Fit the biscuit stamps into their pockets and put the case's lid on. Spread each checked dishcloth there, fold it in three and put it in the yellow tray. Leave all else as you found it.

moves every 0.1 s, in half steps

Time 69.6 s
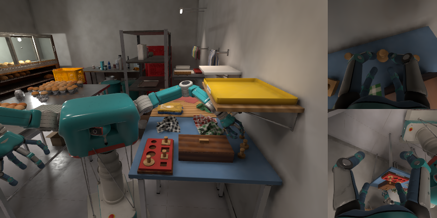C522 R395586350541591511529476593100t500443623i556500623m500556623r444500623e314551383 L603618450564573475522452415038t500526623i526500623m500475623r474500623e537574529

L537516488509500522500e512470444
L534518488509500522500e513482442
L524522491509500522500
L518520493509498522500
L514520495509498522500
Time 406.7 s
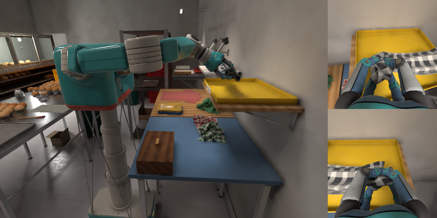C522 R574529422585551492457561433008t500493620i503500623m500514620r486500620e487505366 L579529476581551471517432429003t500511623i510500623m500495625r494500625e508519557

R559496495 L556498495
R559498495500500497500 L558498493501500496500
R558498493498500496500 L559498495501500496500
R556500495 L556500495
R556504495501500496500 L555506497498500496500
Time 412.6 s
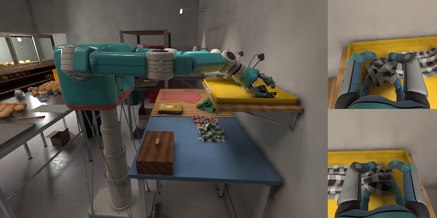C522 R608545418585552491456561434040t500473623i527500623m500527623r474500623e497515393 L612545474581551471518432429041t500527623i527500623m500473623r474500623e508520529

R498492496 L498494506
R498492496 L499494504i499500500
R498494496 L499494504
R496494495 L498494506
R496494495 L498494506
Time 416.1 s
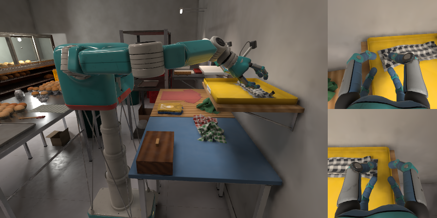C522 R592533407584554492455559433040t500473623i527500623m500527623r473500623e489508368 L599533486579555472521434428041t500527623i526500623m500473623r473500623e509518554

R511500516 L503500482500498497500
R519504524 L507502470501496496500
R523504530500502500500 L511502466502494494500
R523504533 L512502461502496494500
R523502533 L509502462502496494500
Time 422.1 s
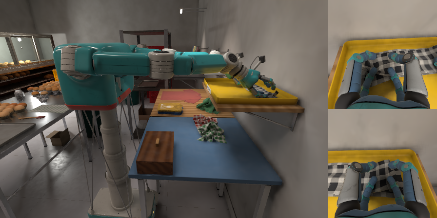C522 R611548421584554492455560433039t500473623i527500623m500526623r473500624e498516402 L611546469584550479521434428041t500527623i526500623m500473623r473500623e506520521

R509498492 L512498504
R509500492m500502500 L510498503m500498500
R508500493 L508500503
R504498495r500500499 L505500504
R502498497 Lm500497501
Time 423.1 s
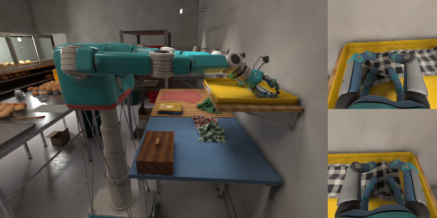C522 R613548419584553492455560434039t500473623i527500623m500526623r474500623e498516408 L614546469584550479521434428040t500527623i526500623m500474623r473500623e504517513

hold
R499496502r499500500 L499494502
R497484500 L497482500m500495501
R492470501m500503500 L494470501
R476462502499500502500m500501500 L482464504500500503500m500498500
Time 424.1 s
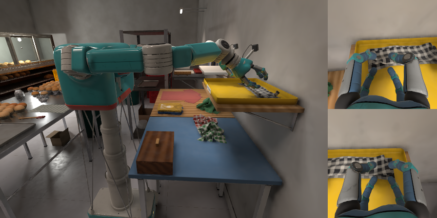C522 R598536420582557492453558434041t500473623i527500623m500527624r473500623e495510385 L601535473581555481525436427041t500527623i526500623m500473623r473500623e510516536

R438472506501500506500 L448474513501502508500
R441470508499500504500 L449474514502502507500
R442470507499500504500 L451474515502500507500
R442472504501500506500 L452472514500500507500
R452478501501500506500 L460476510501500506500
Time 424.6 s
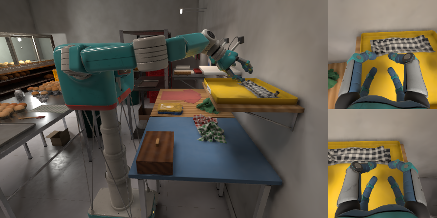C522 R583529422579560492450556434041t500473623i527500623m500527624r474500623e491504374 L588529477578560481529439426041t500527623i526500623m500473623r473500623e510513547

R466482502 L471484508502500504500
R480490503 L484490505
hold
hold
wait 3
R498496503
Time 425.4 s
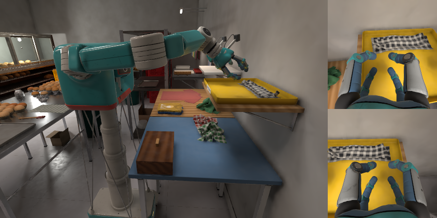C522 R580528422579561492450556434041t500473623i527500623m500527624r474500623e490503372 L585528478577561481530440426041t500527623i526500623m500473623r473500623e510512549

hold
hold
hold
R484500508502498504500t500495500i505500500m500504499r495500500 L483498510498500503500t500505500i505500500m500495500r495500500
R467502517504498505500 L466500522495500506500
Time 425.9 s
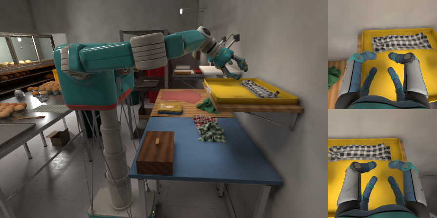C522 R578528423578562493450556434042t500472623i528500623m500528623r473500623e490503372 L584528479576562481530440426043t500528623i527500623m500472623r472500623e510512551

R445502529507496508500m500504500 L447502537496500509500m500496500
R431502538508496509500 L433504545494500511500
R428504538510496510500 L428504548493502512500
R427506540510496510500 L427506550492502514500
R430506540510496510500 L430506550493500512500
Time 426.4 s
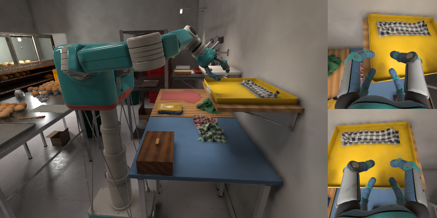C522 R561530433573568501447557437050t500469623i532500623m500531623r469500623e488503369 L567530490569568476536439430050t500532623i531500623m500468623r468500623e506515568

R430506540510496510500 L431504548493500512500
R429506541510496510500 L430506550495502514500
R430508542510496510500 L431508551495502514500
R438516548509496512500 L439514554495502514500
R448524559508496513500 L449524557496502515500
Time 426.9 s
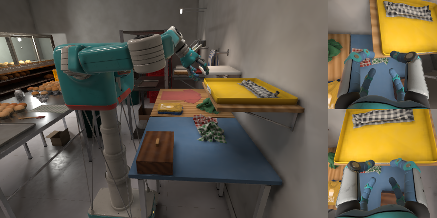C522 R543534445566575510444557440050t500469623i532500623m500532623r469500623e489505371 L549533504561574471542440432051t500532623i531500623m500468623r468500623e497517585

R459530564508496513500 L460532560496502515500
R466536567508496513500 L467536560499502514500
R471538568508496513500 L470538560500502513500
R471538568505496514500 L470538560500502513500
R471538568505496514500 L468538561499502514500
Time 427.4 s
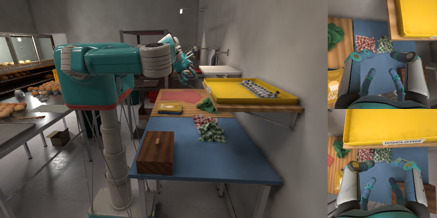C522 R534544464555582517439554441050t500469623i532500623m500532623r469500623e495511383 L539544521550581470549445432051t500532623i531500623m500468623r468500623e484520601

R471538568506496512500 L468538561498502513500
R469538567508498513500 L470538560499504512500
R470536565508498513500 L471536558500504513500
R477530553506498509500 L477530547500502510500
R484522538502498507500 L483520532500500507500
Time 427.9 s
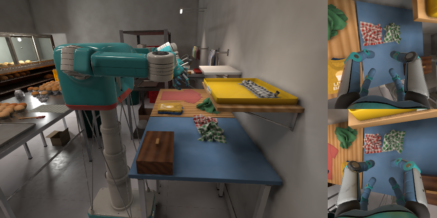C522 R526555481545586523435550443050t500469623i532500623m500532623r469500623e497517397 L532555536539586468553450432051t500532623i531500623m500468623r468500623e469519612

R491510518502498504500 L491508516
L496500505
R498496499
hold
hold
hold
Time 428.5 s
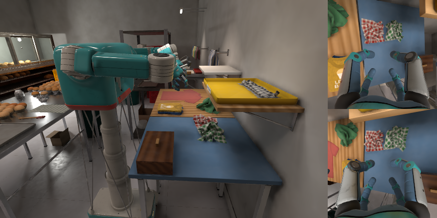C522 R525556484543587525434549443050t500469623i532500623m500532623r469500623e497518399 L531556538538587468554451432051t500532623i531500623m500468623r468500623e467518613

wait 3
R498500499 L497500500
R498508499e501508498 L497510500e500520500
R498522499e501522498 L497522500e501538498
R499534502e500538500 L499534502e501548498
R499542502e500542500 L500542500e501546498
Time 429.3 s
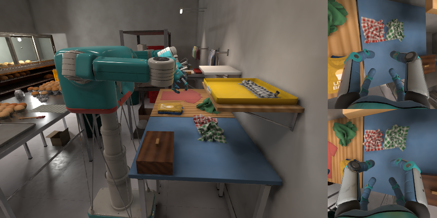C522 R525561484543587525434549443050t500469623i532500623m500532623r469500623e497523399 L531561539538587468554451432051t500532623i531500623m500468623r468500623e467525613

R498548499e501546498 L498546499e501548498
R498544499e501546498 L497544500e501550498
R498542499e500546500 L499542502e501550498
R497534500e500540500 L498536499e503542500
R497532500e502538501 L498532499500500500500e503540500
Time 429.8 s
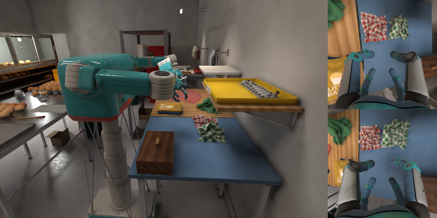C522 R525574484543587525434549443050t500469623i532500623m500532623r469500623e498535399 L531574538538587468554451432051t500532623i531500623m500468623r468500623e467538613

R497536500e502542501 L497536500e503544500
R500542500e503546500 L499542502e500548500
R500542500e503548500 L499544502e500548500
R498542499e503548500 L497542500e503548500
R497542500e503548500 L498542499e503548500
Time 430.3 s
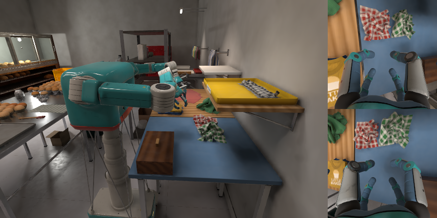C522 R525586484543587525434549443050t500469623i532500623m500532623r469500623e498548399 L531586539538587468554451432051t500532623i531500623m500468623r468500623e467551613

R499542502e503546500 L498542499e503550500
R499538502e503546500 L499538502e502548501
R497532500e504542501 L499532502e503544500
R497520500e503530500 L498520499e503534500
Re503516500 L498506499e502518497
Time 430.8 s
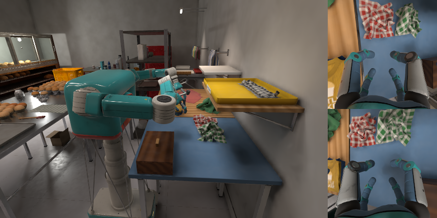C522 R525596484543587525434549443050t500469623i532500623m500532623r469500623e499559399 L531596538538587468554451432051t500532623i531500623m500468623r468500623e468563613

hold
hold
hold
hold
R510508507501500498500 L507508500499500502500
R521518519504500498500 L517518500
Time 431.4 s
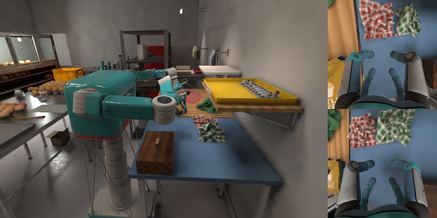C522 R526597484544586525434549443050t500469623i532500623m500532623r469500623e499560400 L531597538538587467554451432051t500532623i531500623m500468623r468500623e468564613

R535528529507500498500 L529530502499502502500
R545536537508498496500 L538536503499502502500
R550540540508498496500 L542540504496502502500
R550538540508500496500 L542540501496502502500
R549536542508500496500 L540540503
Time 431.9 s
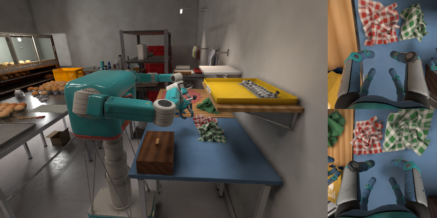C522 R539607494546584531436555446050t500469623i532500623m500532623r469500623e498566407 L542607539535587465554451432051t500532623i531500623m500468623r468500623e473571609

R549538542509498494500 L542538501499500502500
R548538539509498494500 L542540501498500503500
R548538539508498496500 L540540503496502502500
R550536540508500496500 L540538503496502502500
R547536541509500494500 L540536503
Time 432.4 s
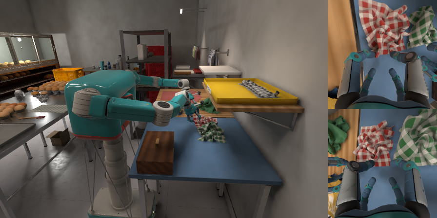C522 R553618505548579538439561449050t500469623i532500623m500532623r469500623e496572420 L554619540532587462555450433051t500532623i531500623m500468623r468500623e478579603

R539528532506500495500 L532530501499500502500
R527520521505500496500 L522522501
R513508510 L510508500
hold
R499496502
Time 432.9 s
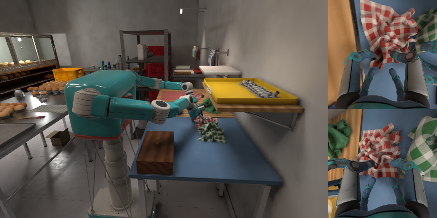C522 R559623510550577541441564452050t500469623i532500623m500532623r469500623e493574429 L559624540531587461555450433051t500532623i531500623m500468623r468500623e481582599

hold
L499498502
R498498499 L499498502498500499500
R501502498506498502500 L500500500495500496500
R507508498513494502500 L503504500490500493500
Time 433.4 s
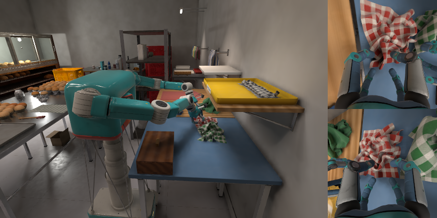C522 R560624511549576542441565453050t500469623i532500623m500532623r469500623e493575429 L559624540532586460554448434051t500532623i531500623m500468623r468500623e480582600

R511516498519494502500 L506512499488500489500
R511520498522494501500 L506518499487500488500
R507518498516494502500 L503518500489500492500
R502514497507498500500 L500512500
L498504499498500499500
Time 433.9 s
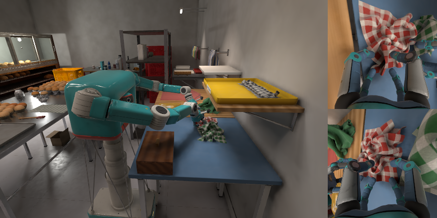C522 R562629510546570555442570459050t500469623i532500623m500532623r469500623e492580426 L561629540539579452550439439051t500532623i531500623m500468623r468500623e477587600

R497500500501500498500
hold
hold
hold
R498498499 L497500500
R498500499
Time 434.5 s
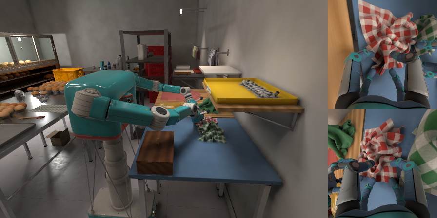C522 R562629510546569555442571460050t500469623i532500623m500532623r469500623e492581426 L561629540539579452550438439051t500532623i531500623m500468623r468500623e477587600

R499502502 L498502499
R499502502
R497500500 L499502502
R497500500
R498502499 L497500500
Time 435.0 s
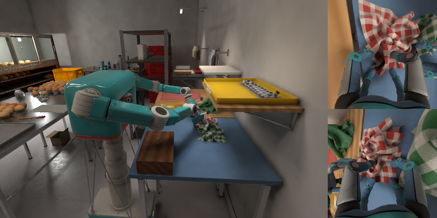C522 R562630510546569555442571460050t500469623i532500623m500532623r469500623e491581426 L561630540539579452550438439050t500532623i531500623m500469623r468500623e476587600

L498502499
R497502500 L498502499
L500502500
R500500500
Rm500503500 Lm500496501
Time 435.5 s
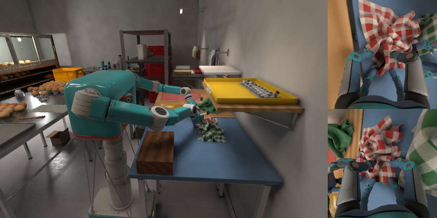C522 R562631510546569555442571460048t500469623i532500623m500530623r469500623e491582426 L561631540539579452550438439048t500532623i531500623m500471622r468500623e477588600

hold
Lm500495501
Rm500504501
Lm500494501
Rm500505501
Lm500493502
Rm500505501
Lm500493502
R497500500m500506501 L497502500m500493502
R492500501495500504500 L492502501503500502500m500492502
R486500502489500504500m500506502 L486502499506500505500
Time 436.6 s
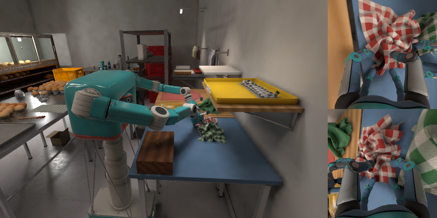C522 R561631510545572553441569458049t500469623i532500623m500530623r469500623e491581427 L560630539538580453551440438049t500532623i531500623m500470623r468500623e477587600

R478500503486502505500m500507502 L478502499510500507500
R470500503485502506500 L470502500510500507500m500491501
R467500500488502506500 L470502500508500506500
R466500499491502506500 L472502501506500505500
R467500497492500504500m500507501 L470502503504500505500
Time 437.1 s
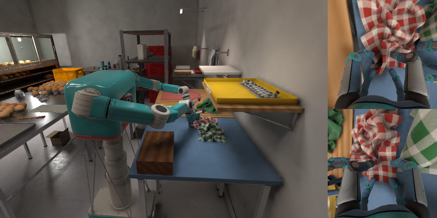C522 R553631510542579544437561452049t500469623i532500623m500531623r469500623e492579427 L553631539534585460554447434051t500532623i531500623m500468623r468500623e476585602

R468500496493500502500 L469502501502500504500
R468500496495500504500 L469502501503500502500
R468500496495500504500 L472502501503500502500
R467502497495500504500 L472502501502500504500
R467502497495502504500 L470502503502500504500m500493502
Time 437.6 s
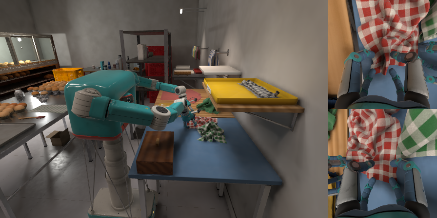C522 R545631509540582540435556449050t500469623i532500623m500532623r469500623e493579423 L546631540531587462555450433051t500532623i531500623m500468623r468500623e472584605

R466500495494502505500 L470502503503500502500
R466500495492500504500 L472502501503500502500
R468500496493500502500 L470502500505500504500
R468500496495500504500 L469502501
R467500497495500504500 L470502503502500504500
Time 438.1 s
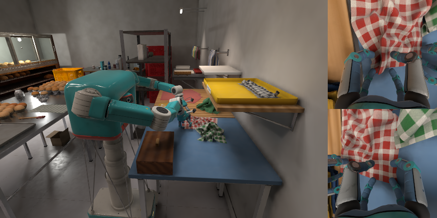C522 R537632508537586535433551446051t500469623i532500623m500532623r469500623e493579421 L538631540530589465556454431051t500532623i531500623m500468623r468500623e469582608

R467500497495500504500 L472502501502500504500
R467500497495502504500 L472502501503500502500
R468500496495502504500m500505501 L469502501503500502500
R468500496492500504500 L469502501502500504500
R468500496492500504500 L472502501502500504500m500494501
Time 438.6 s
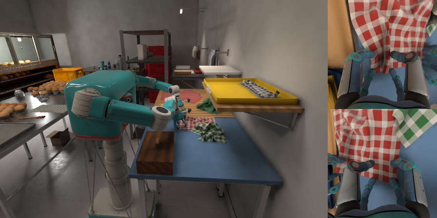C522 R528632507535589529431545443051t500469623i532500623m500533623r469500623e494579421 L531631540527590467557457430051t500532623i531500623m500468623r468500623e466580610

R474500498 L478502503503500502500
R481500498499500502500m500504501 L482500501
R490500497499500502500
R496500499
Rm500504501
Rm500504501
hold
Lm500495501
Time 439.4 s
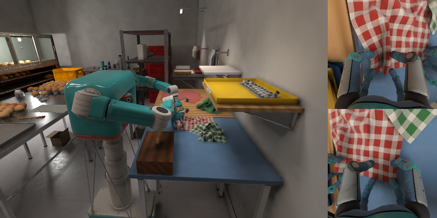C522 R525632507534590528431544443050t500469623i532500623m500532623r469500623e494579421 L528632541526591468557459429051t500532623i531500623m500467623r468500623e465579611

R504500498 L502500497 B499500503
R508500496500502500500m500503501 L508502493 B497500506
R513500492 L513502492500502500500m500496501 B495500511
R514498491 L516502492 B493500516
R517498490501502498500 L520500490500504500500 B492501519
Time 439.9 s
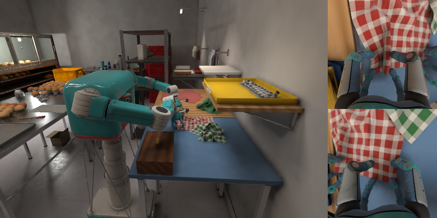C522 R524632507533590528431543442050t500469623i532500623m500532623r469500623e493579422 L528632542527591469559459430050t500532623i531500623m500468623r468500623e462581610

R521498489501506498500 L524500485500504500500 B491501521
R526500482500506500500 L530500480500506500500 B490502523
R529500479500506500500 L534500478500506500500 B490503525
R527500478500506500500 L535500477500506500500 B490503526
R527500478501508498500 L537500475500506500500 B489504527
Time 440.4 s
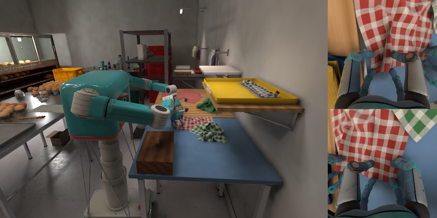C522 R524632509532590528432543440050t500469623i532500623m500532623r469500623e492578423 L526632543527591469560459431050t500532623i531500623m500468623r468500623e456584607

R527498478501508498500 L534500478500506500500 B490505527
R523498480500506500500 L530500477500506500500 B491505528
R520500483500506500500 L527502481500506500500 B492506525
R519500482500506500500 L524500481498506499500 B494507522
R514500481500506500500 L519500482498506499500 B496508518
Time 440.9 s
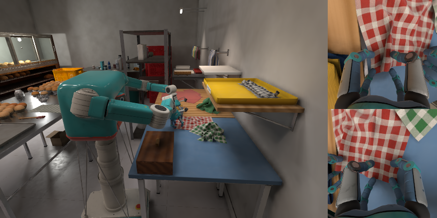C522 R523632510533590528432543440050t500469623i532500623m500532623r469500623e492578424 L526632544527591469560459432050t500532623i531500623m500469623r468500623e452586602

R510500483 L516500482500506500500 B497508512
R508500483501504498500m500503500 L512500481500504500500
R505498484501504498500 L509500482500504500500
R502498487500504500500 L508502486500504500500m500496501
R503498490500504500500 L506502489m500497501
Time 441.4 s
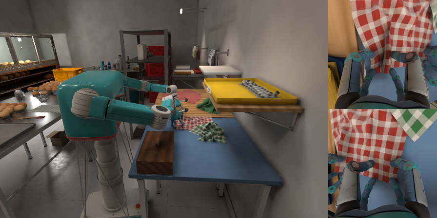C522 R524632508533590528431544442050t500469623i532500623m500532623r469500623e493578422 L527632542526592469559460430052t500532623i531500623m500467623r468500623e453586599

R503500492 L504502491498502499500
R502500494 Lm500497502
L501502496
hold
Rm500502501 Lm500497501
